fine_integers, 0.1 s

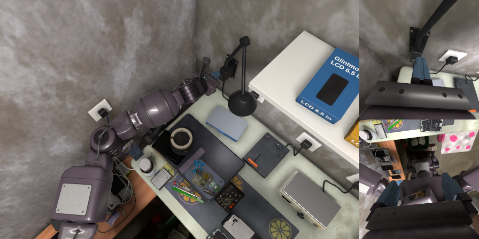R 460 -12 521, 0 0 -100, 0 -100 0, 94. L 1049 318 284, 91 -5 -40, -5 -100 0, 0. Camera 556 10 1125, 27 32 -91, 66 -75 -7
46013,-1225,52091,-31396,-3,-47,9400,104908,31781,28376,26097,-683,17009,0

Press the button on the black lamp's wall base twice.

45967,-1251,52121,-31395,-2,-55,9400,105961,32279,23615,26183,-730,16838,0
